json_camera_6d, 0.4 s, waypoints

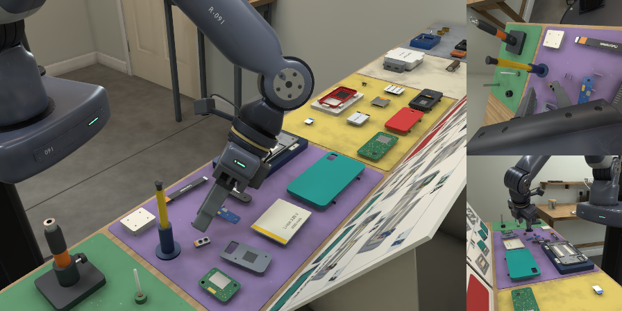R -42 89 585, -50 84 20, 5 -20 98, 38. Base. Camera 449, -1 -83 -55
{"arm": {"position": [-0.042, 0.089, 0.585], "rotation": [-0.863, -0.501, -0.063, 0.046, -0.202, 0.978], "gripper": 0.038}, "base": [0.000, 0.000, 0.000]}

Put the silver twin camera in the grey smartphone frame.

{"arm": {"position": [-0.045, 0.092, 0.582], "rotation": [-0.621, -0.748, 0.234, 0.624, -0.290, 0.726], "gripper": 0.038}, "base": [0.000, 0.000, 0.000]}
